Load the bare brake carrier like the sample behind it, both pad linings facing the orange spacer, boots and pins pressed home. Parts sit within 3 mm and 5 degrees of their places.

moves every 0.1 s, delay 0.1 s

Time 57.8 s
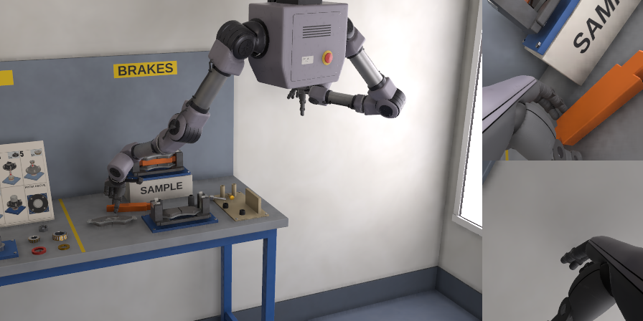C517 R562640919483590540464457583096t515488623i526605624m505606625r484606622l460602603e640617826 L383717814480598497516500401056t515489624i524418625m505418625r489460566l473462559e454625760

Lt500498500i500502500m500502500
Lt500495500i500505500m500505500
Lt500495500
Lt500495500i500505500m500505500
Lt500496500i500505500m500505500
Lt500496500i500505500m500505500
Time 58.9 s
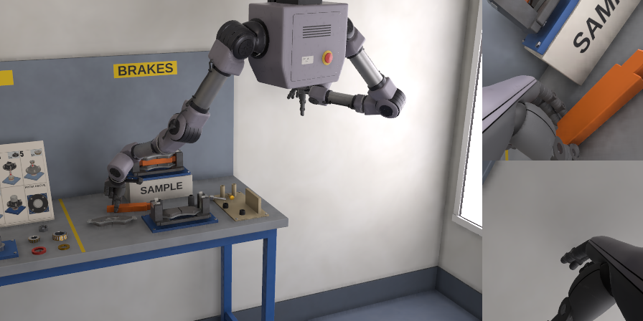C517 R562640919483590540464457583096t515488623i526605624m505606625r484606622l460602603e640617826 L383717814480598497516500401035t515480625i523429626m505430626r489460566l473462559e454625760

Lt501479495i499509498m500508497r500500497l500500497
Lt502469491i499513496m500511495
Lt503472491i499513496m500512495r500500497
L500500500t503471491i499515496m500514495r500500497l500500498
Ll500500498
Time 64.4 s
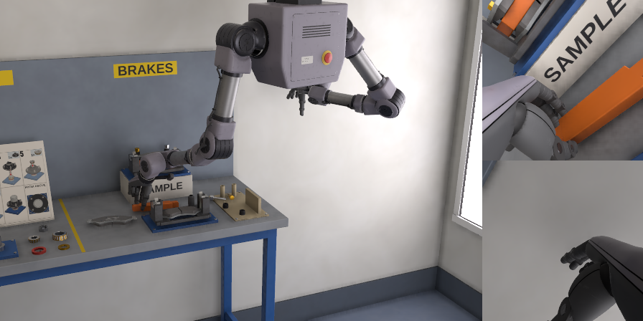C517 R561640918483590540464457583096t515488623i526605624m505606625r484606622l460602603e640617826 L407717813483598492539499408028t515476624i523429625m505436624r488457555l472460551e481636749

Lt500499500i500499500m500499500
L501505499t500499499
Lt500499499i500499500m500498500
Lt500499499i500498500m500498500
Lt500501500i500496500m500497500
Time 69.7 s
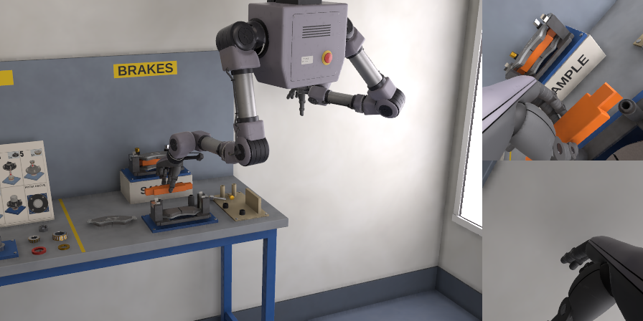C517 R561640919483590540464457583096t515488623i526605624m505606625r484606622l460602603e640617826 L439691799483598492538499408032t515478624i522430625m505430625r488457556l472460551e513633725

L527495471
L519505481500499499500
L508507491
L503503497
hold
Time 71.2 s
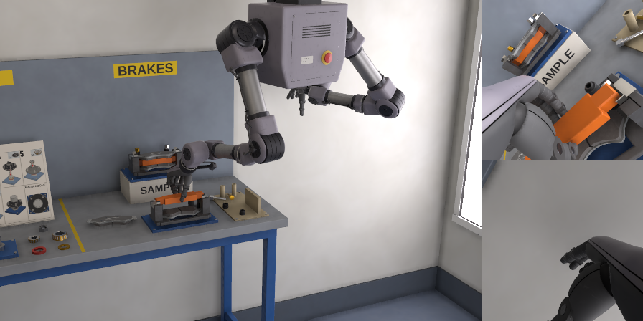C517 R561640918483590540464457583096t515488623i526605624m505606625r484606622l460602603e640617826 L447698790481598492541501409032t515478624i522430625m505430625r488457556l472460551e521628719

L501517500
L500517500500500501500
L500514500t502479495i499512497m500510497
L501509500t500493499i500504499m500504499
L500504500t500501500i500499500m500499500
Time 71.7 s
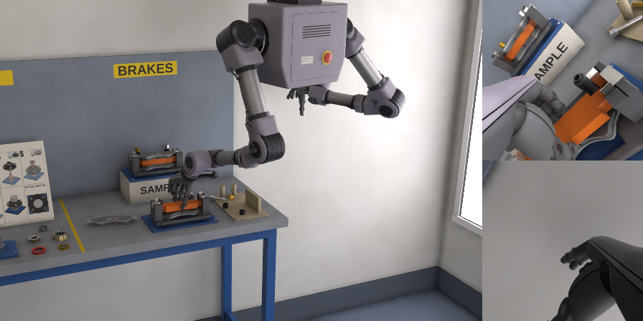C517 R561640918483590540464457583096t515488623i526605624m505606625r484606622l460602603e640617826 L447706790480598492541501409033t515478624i523430625m505430625r488457556l472460551e521629721

hold
Li500499500m500499500
Lt500499500
Lt500502500i500498500m500498500
Lt500505500i501493500m500494500r500501502l500501502
Lt501508500i501491500m500491500r500501505l501502505
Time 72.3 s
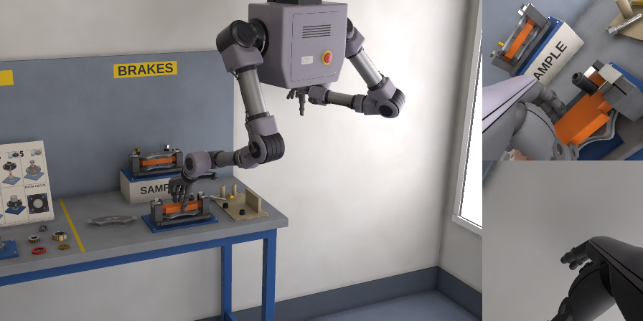C517 R561640918483590540464457583096t515488623i526605624m505606625r484606622l460602603e640617826 L447706790480598492541501409040t515482624i523426626m505426625r488457556l472460551e521629721

Lt500506500i501494500m500494500r500501505l501502506
Lt500502500r500501505l500501505
Lr500501505l500500504
Lr500501504
Lr500501503
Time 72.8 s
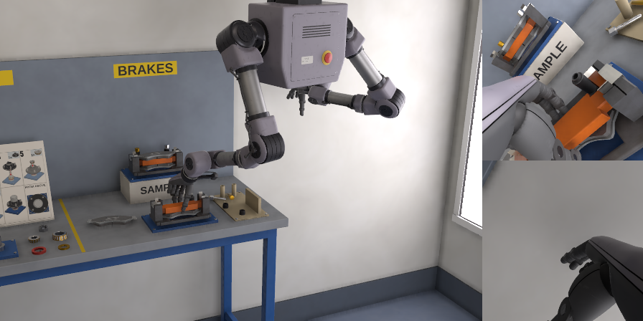C517 R561640918483590540464457583096t515488623i526605624m505606625r484606622l460602603e640617826 L447706790480598492541501409051t515486624i523420626m505420625r489459564l473462559e521629721

hold
hold
L502491501
L502479501t500501500i500498500m500498500
L499465501t500505500i500495500m500495500
L492457500500501500500t500507500i501493500m500493500
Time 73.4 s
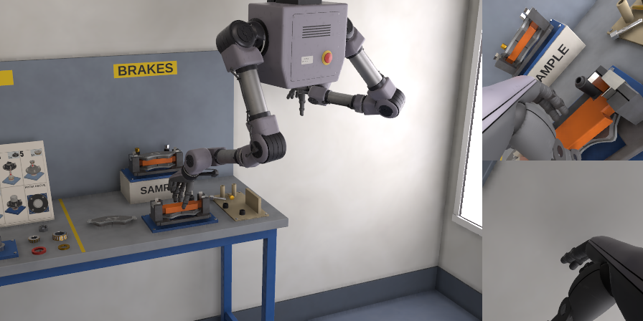C517 R561640919483590540464457583096t515488623i526605624m505606625r484606622l460602603e640617826 L447700790480598492541501409052t515487624i524420626m505419625r489460566l473462559e523628720

L475461499499502500500m500494500
L458473498499504501500
L445487498499504501500
L441499497499504501500t500501500
L443509497500504501500
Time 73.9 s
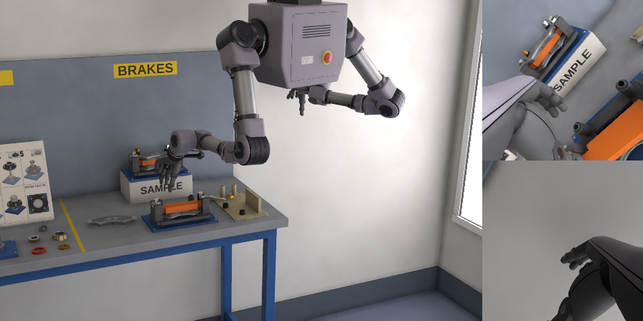C517 R561640918483590540464457583096t515488623i526605624m505606625r484606622l460602603e640617826 L426686789478597492535500406065t515493624i524413626m505413625r489460566l473462559e498629711

L443515497500505501500
L445518497499504501500
L446520497499504501500
L450524497500504501500
L454526497500503501500
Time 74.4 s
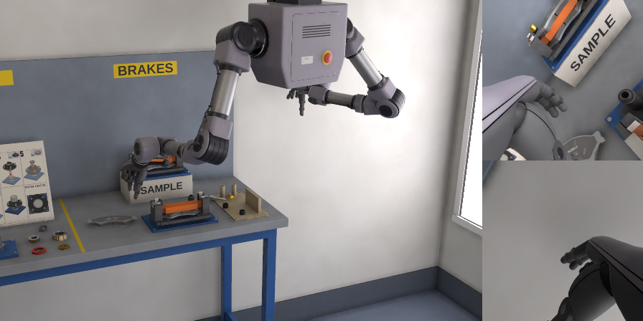C517 R561640918483590540464457583096t515488623i526605624m505606625r484606622l460602603e640617826 L397696788477597493528500404066t515494624i524413626m505413625r489460566l473462559e472627716

L468523499500502501500
L480519500
L492511499499501501500
hold
hold
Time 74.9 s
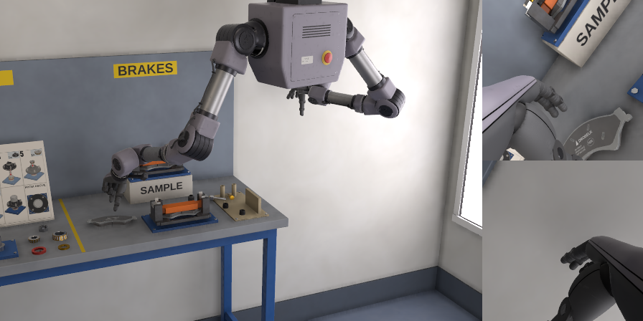C517 R561640919483590540464457583096t515488623i526605624m505606625r484606622l460602603e640617826 L387704787475597493525500403066t515494624i524413626m505413625r489460566l473462559e465628724

hold
L498509500501501500500
L496518500501503500500
L494525500500503500500
L495527500500502500500
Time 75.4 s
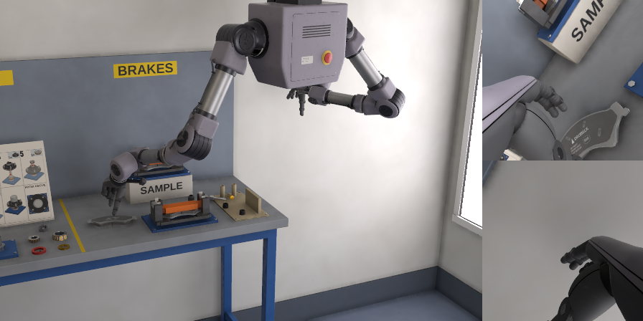C517 R561640918483590540464457583096t515488623i526605624m505606625r484606622l460602603e640617826 L386710787475597494522500403066t515494624i524413626m505413625r489460566l473462559e463628728

L496524500
L497516499
L498508499
hold
hold
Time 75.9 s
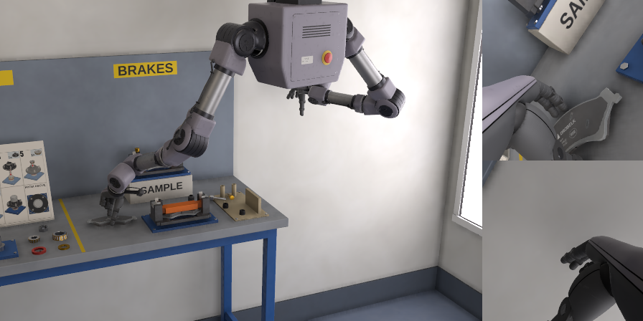C517 R561640918483590540464457583096t515488623i526605624m505606625r484606622l460602603e640617826 L384718787475597495522500402066t515494624i524413626m505413625r489460566l473462559e461628734

Lt500498500i500501500m500502500
Lt500495500i500504500m500505500
hold
Lt500495500i500504500m500505500
Lt500496500i500505500m500505500
Lt500496500m500505500
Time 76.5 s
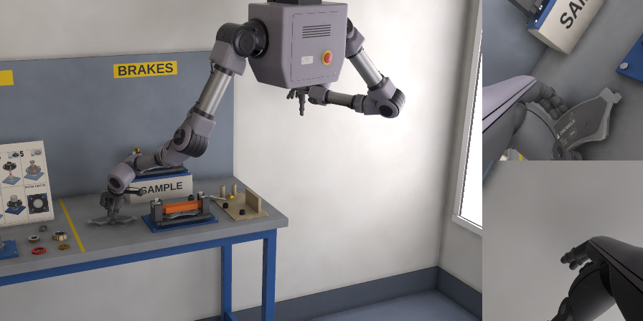C517 R561640918483590540464457583096t515488623i526605624m505606625r484606622l460602603e640617826 L384718787475597495522500402052t515487624i524419626m505420625r489460566l473462559e461628734

Lt500496500i500505500m500505500
Lt500496500i500505500m500505500
Lt500496500i500505500m500505500
Lt500496500i499505500m500501500
Lt501494499i500503499m500503499
Lt502480496i499509498m500509497r500500498l500500498
Lt503468491i499516496m500516494r500500497
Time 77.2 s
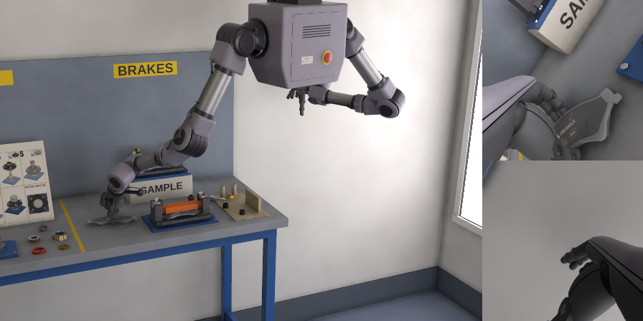C517 R561640919483590540464457583096t515488623i526605624m505606625r484606622l460602603e640617826 L384718787475597495522500402044t515483624i523424625m505424625r489460566l473462559e461628734

Lt503466490i499518496m500518494l500500498
Lt503465489i498519495m500519494r500500497l500500498
Lr500500497l500500498
Ll500500498
L500500500r500500497l500500498
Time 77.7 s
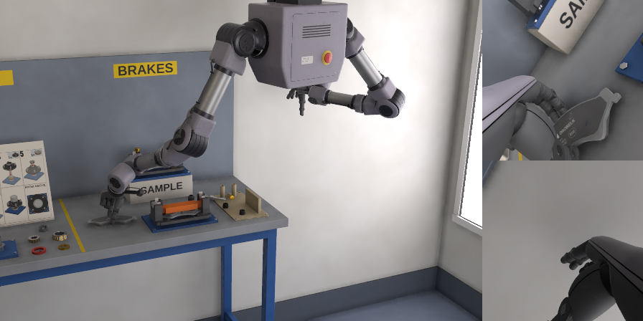C517 R561640918483590540464457583096t515488623i526605624m505606625r484606622l460602603e640617826 L384718787475597495522500402041t514481624i523425625m505425625r489460560l473462555e461629734

hold
L500498500r500499497l500499498
L501490500
L501479500
L505462501t504465489i499519496r500499499l500499498
L513447502500499500500
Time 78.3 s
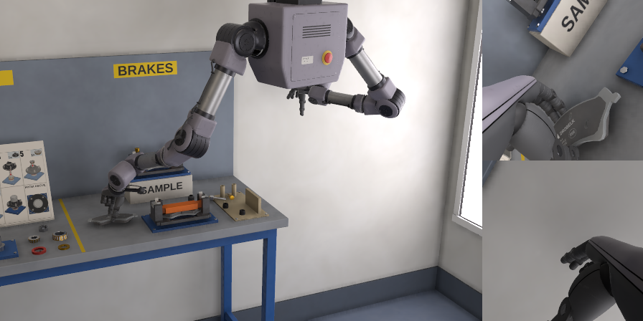C517 R562640919483590540464457583096t515488623i526605624m505606625r484606622l460602603e640617826 L385713787475597495522500402041t514482624i523426625m505425625r488459557l473461553e463628728

L527445502500498500500
L539448503500497500500
L548455505501496499500
L552462505501495499500
L557469506501495498500
